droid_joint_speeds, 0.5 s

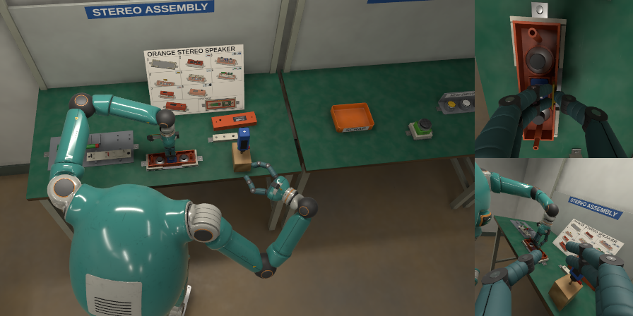R joints 14 41 75 122 137 -93 31, 291 -374 245, 48 87 -7, 80 -41 43, 35, tips 0 -26 145, 12 25 146, -12 25 146. L joints 127 39 -87 102 -82 80 105, 448 -25 43, 1 0 -100, 96 27 1, 0, tips 0 8 146, 12 -10 146, -12 -10 147. Torso joints 347. Base. Camera -468 -360 1591, 51 3 -86, 14 -99 5

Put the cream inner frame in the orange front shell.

[0.00, 0.00, 0.00, 0.00, 0.00, 0.00, 0.00, 0.72, 0.000, 0.000, 0.000, 0.000, 0.000, 0.000, 0.000, 0.000, 0.000, 0.00, 0.00, 0.00, 0.00, 0.00, 0.00, 0.00, 0.93, 0.000, 0.010, -0.001, 0.000, -0.003, 0.000, 0.000, -0.003, 0.000, 0.000, 0.000, 0.000, 0.000]
